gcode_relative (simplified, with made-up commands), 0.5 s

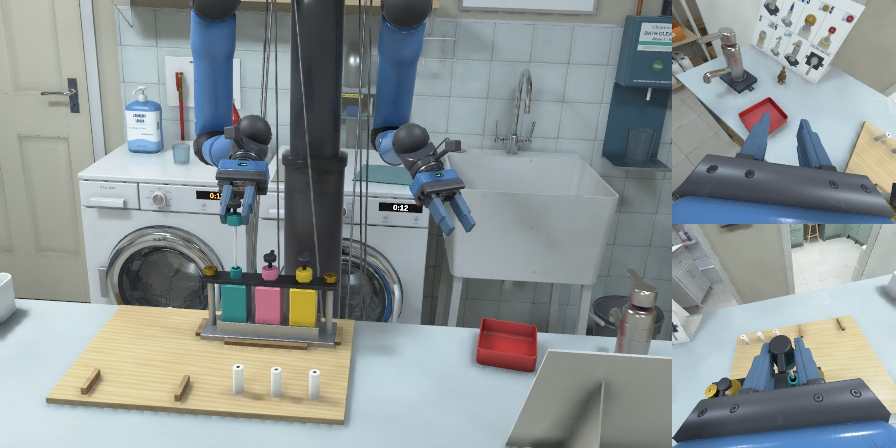R 496 -88 259, 86 0 -51, 0 -100 -1, 30. L 412 337 232, 69 44 -57, 53 -85 -1, 39. Base. Camera 1687 179 698, -93 -6 -35, -8 100 3

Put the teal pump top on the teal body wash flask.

T1 G91 G1 X2.8 Y0.7 Z-65.4 A0.2 B2.2 C0.0 S0.0
